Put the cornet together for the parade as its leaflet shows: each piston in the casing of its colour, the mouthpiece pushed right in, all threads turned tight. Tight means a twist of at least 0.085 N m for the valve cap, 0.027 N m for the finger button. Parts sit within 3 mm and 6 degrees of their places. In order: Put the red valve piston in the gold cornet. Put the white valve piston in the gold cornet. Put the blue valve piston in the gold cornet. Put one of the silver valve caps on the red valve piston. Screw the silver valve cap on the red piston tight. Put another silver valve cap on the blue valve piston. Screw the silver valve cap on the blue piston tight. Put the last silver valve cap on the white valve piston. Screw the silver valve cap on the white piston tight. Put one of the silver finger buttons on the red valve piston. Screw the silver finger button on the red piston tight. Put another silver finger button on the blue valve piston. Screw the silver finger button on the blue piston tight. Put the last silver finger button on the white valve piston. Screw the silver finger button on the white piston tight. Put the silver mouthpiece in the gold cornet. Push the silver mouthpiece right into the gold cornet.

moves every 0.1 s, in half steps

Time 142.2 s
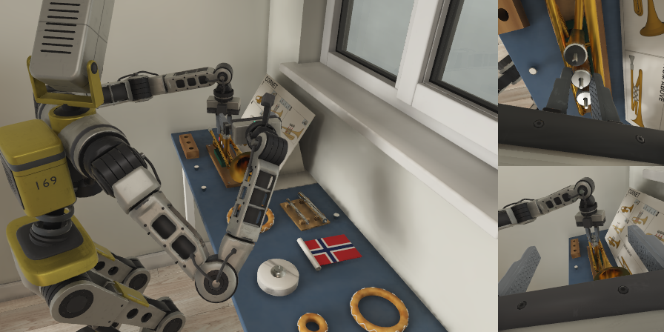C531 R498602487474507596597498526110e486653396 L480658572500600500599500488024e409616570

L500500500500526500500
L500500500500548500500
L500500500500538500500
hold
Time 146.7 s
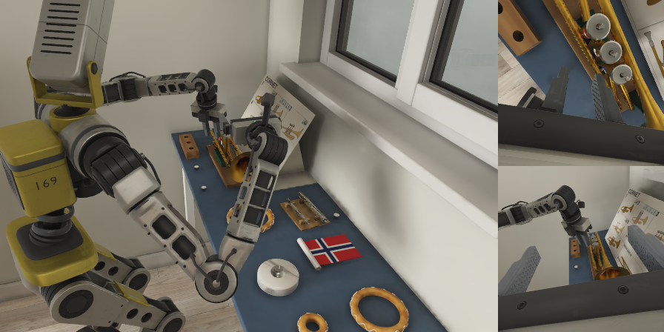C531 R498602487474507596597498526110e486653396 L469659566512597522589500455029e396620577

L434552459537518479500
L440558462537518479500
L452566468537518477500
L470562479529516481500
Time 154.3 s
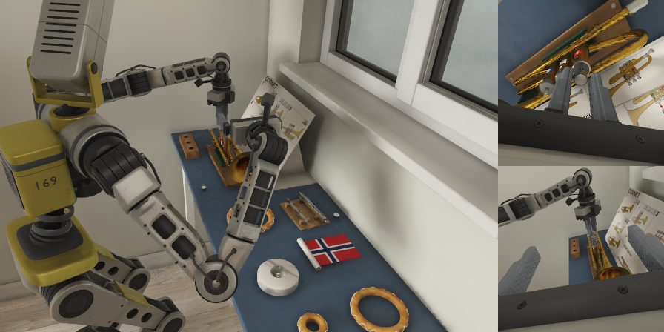C531 R498602487474507596597498526110e486653396 L478651579500600500547500588021e408612571

hold
hold
hold
L500500500500526500500
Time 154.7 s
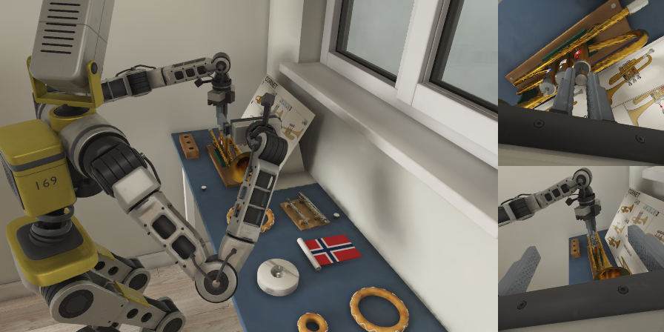C531 R498602487474507596597498526110e486653396 L478651579500600500549500587015e408612571

L500500500500570500500
L500500500500602500500
L500500500500610500500
L500500500500612500500
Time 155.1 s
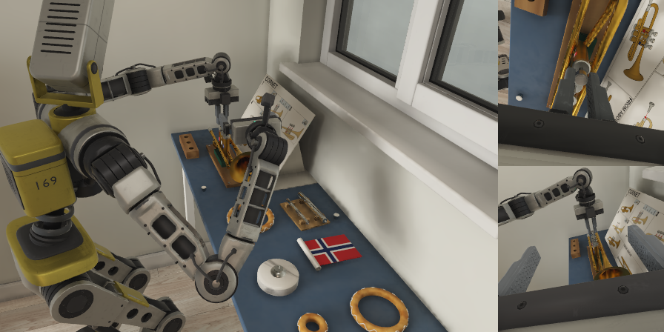C531 R498602487474507596597498526110e486653396 L478651579500600500595500531015e408611571

L500500500500612500500
L500500500500612500500
L500500500500612498500
L500500500500612498500
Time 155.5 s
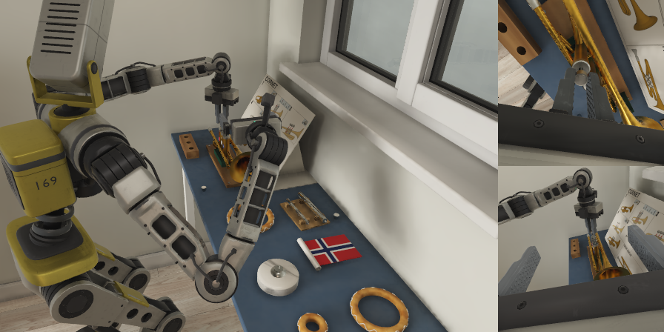C531 R498602487474507596597498526110e486653396 L478651579500600500586500449015e408610571

L500500500500612500500
L500500500500612500500
L500500500500612498500
L500500500500612498500
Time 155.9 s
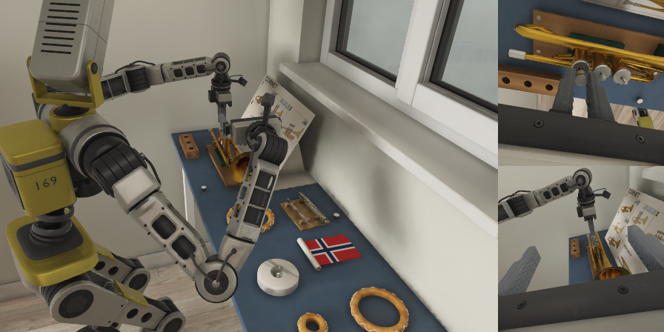C531 R498602487474507596597498526110e486653396 L478651579500600500519500402015e407609572

L500500500500612500500
L502500500500612500500
L502500500498610500500
L500500500500610500500
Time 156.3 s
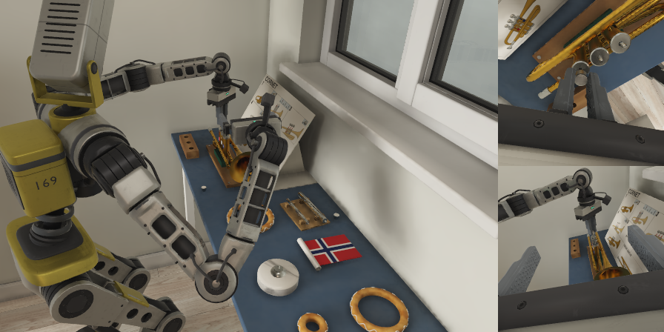C531 R498602487474507596597498526110e486653396 L478651579500600500439500420015e407608572

L500500500500612500500
L500500500500612500500
L500500500500612500500
L500500500500612500500
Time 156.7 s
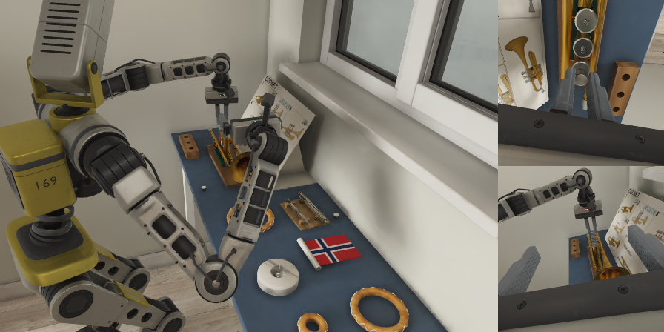C531 R498602487474507596597498526110e486653396 L478651579500600500402500482015e407607572

L500500500500612500500
L500500500500612500500
L500500500500612500500
L500500500500612500500
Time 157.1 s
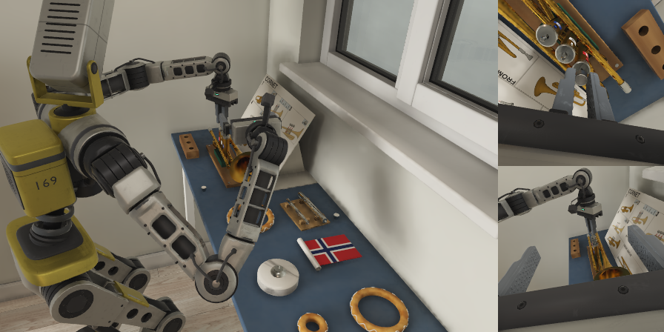C531 R498602487474507596597498526110e486653396 L478651579500600500422500562015e407606572

L500500500500612500500
L500500500500586500500
L500500500500542500500
hold
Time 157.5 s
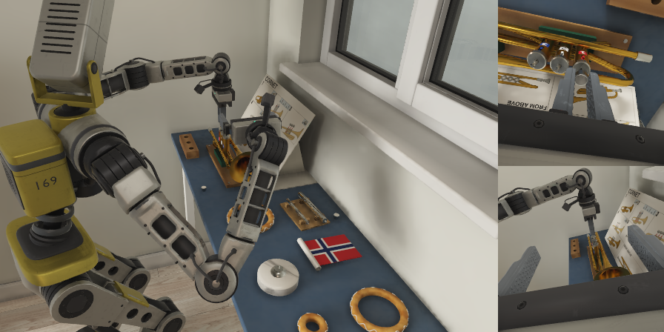C531 R498602487474507596597498526110e486653396 L478651579500600500471500596015e407606572

hold
L500500500498500500510
L500500500498500500506
hold
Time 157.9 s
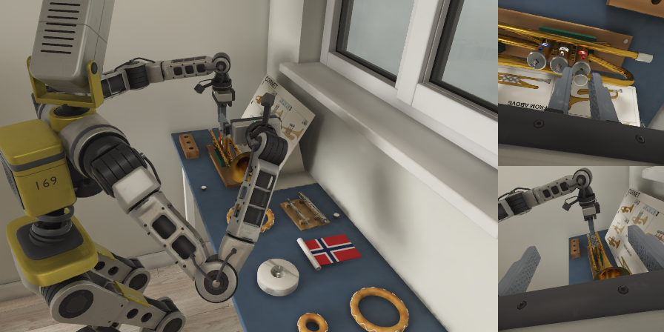C531 R498602487474507596597498526110e486653396 L478651579500600500472500596021e407606572

hold
L500500500500492500500
L500500500500452500500
L500500500500408500500
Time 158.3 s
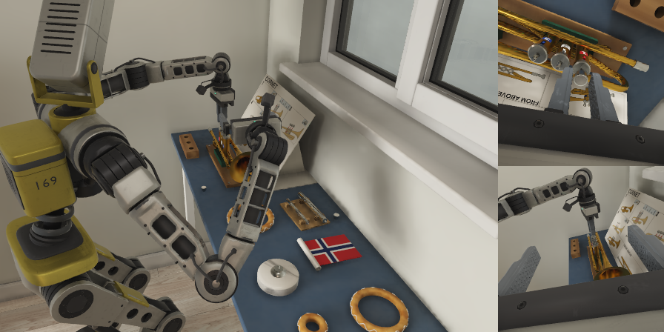C531 R498602487474507596597498526110e486653396 L478651579500600500449500586021e407606572

L500500500500388500500
L500500500500386500500
L500500500500386500500
L500500500500384500500
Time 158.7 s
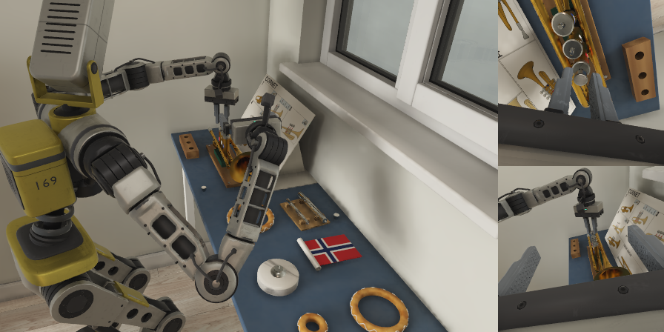C531 R498602487474507596597498526110e486653396 L478651579500600500401500517021e407606572

L500500500500384500500
L500500500500386500500e502508500
L500500500500386500500
L500500500500386500500
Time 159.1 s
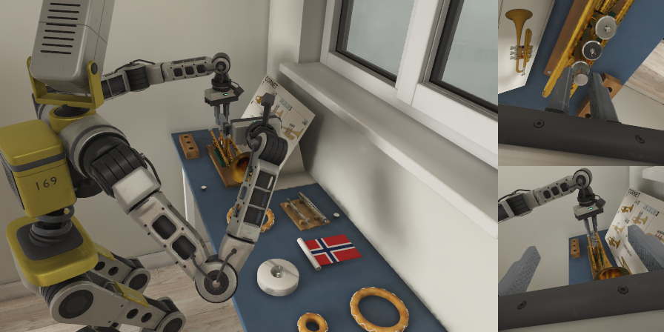C531 R498602487474507596597498526110e486653396 L478651579500600500424500435021e407608572

L500500500500386500500
L500500500500386500500
L500500500500384500500
L500500500500384500500
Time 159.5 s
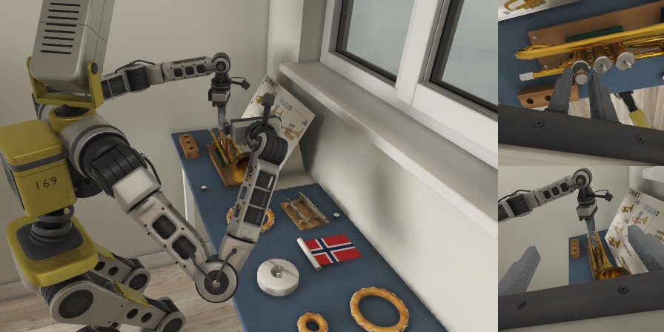C531 R498602487474507596597498526110e486653396 L478651579500600500489500401021e407608572

L500500500500386500500
L500500500500386500500
L500500500500386500500
L500500500500386500500
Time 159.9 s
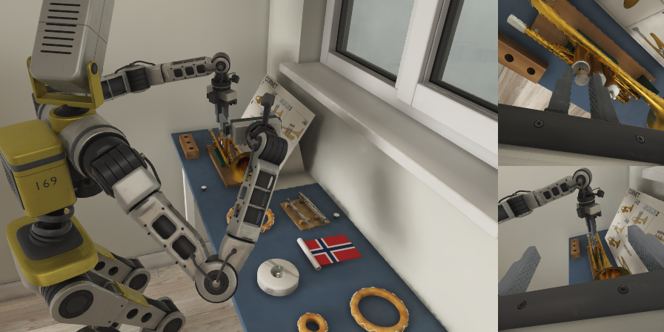C531 R498602487474507596597498526110e486653396 L478651579500600500576500435021e407609572

L500500500500384500500
L500500500500384500500
L500500500500386500500e506512497
L500500500500394500500
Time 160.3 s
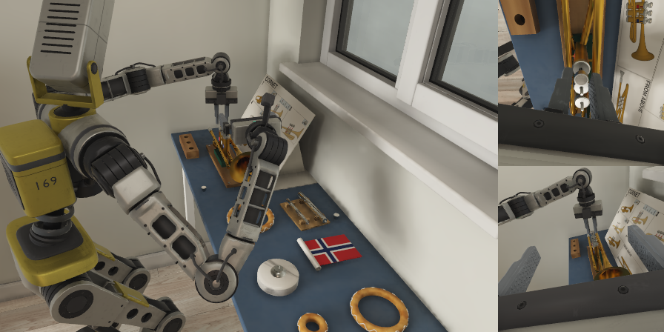C531 R498602487474507596597498526110e486653396 L478651579500600500599500516021e407610572

L500502500500434500500
L500500500500476500500
hold
hold
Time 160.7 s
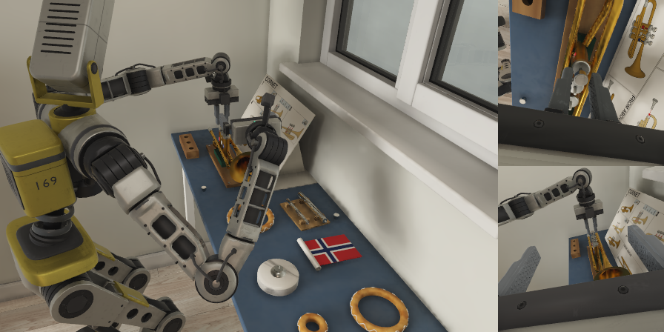C531 R498602487474507596597498526110e486653396 L478651579500600500594500535021e408611571

L500500500500502500478
hold
hold
hold
L500500500500508500500
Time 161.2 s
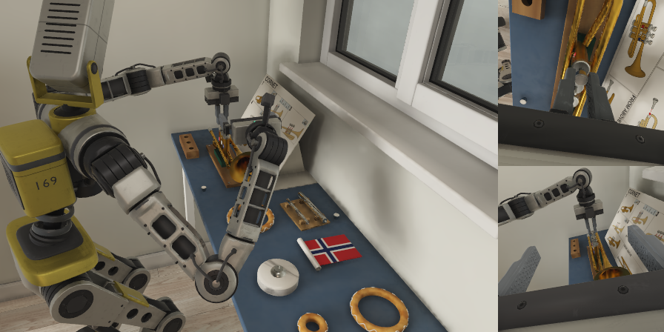C531 R498602487474507596597498526110e486653396 L478651579500600500594500534015e408611571

L500500500500548500500
L500500500500590500500
L500500500500610500500
L500500500500614500500
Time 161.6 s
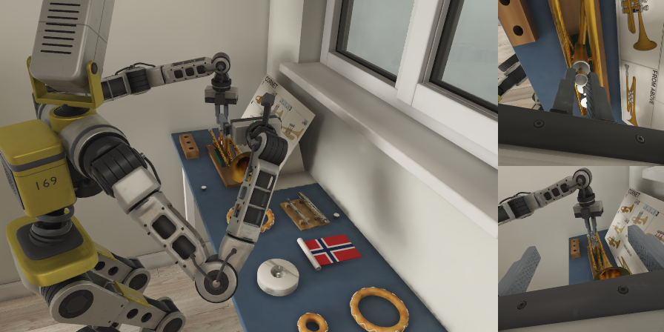C531 R498602487474507596597498526110e486653396 L478651579500600500598500479015e407610572

L500500500500616500500
L500500500500616500500
L500500500500614500500
L500500500500614500500
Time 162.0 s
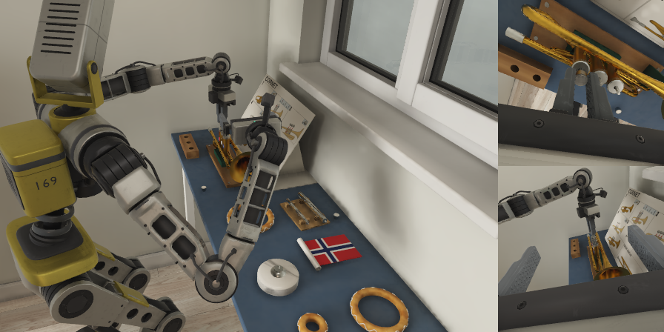C531 R498602487474507596597498526110e486653396 L478651579500600500547500412015e407609572

L500500500500616500500
L500500500500616500500
L500500500500614500500
L500500500500614500500
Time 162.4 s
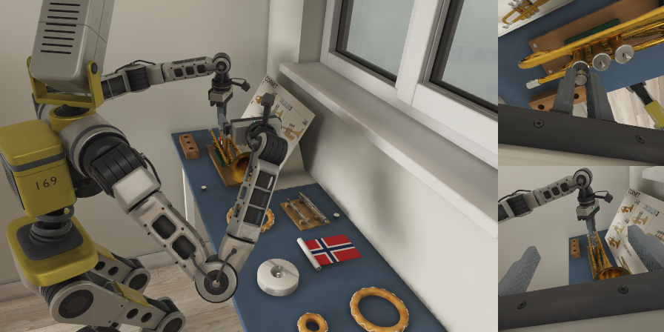C531 R498602487474507596597498526110e486653396 L478651579500600500462500407015e407608572

L500500500500616500500
L500500500500616500500
L500500500498614500500
L500500500498614500500
